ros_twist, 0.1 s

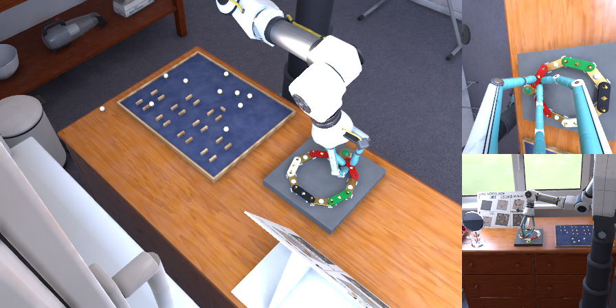R 556 -255 49, 6 40 -92, -23 -89 -40, 11, tips 0 -13 199, 8 7 197, -9 7 198. Base. Camera 998 -736 837, -58 24 -78, 42 91 -3

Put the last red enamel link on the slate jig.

twist: {linear: {x: -0.004, y: 0.000, z: -0.020}, angular: {x: 0.00, y: 0.00, z: 0.00}}
gripper: {position: 0.003}
thumb: {thumb_x: 0.000, thumb_y: 0.000, thumb_z: 0.000}
index: {index_x: 0.000, index_y: 0.000, index_z: 0.000}
middle: {middle_x: 0.000, middle_y: 0.000, middle_z: 0.000}
cmd_vel: {linear: {x: 0.000, y: 0.000}, angular: {z: 0.00}}
